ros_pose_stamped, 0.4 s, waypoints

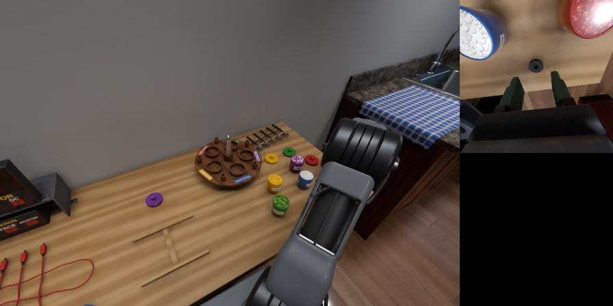R 289 -448 69, 0 0 -100, 2 -100 0, 50. Base. Camera 15 128 660, 67 -34 -66, -46 -89 0
pose: {position: {x: 0.2888, y: -0.4485, z: 0.0691}, orientation: {x: -1.000, y: -0.010, z: -0.001, w: 0.002}}
gripper: {position: 0.0502}
base: {forward: 0.0000, left: 0.0000, turn_left: 0.000}

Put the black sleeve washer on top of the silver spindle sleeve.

pose: {position: {x: 0.2909, y: -0.4484, z: 0.0131}, orientation: {x: -1.000, y: -0.011, z: -0.001, w: 0.003}}
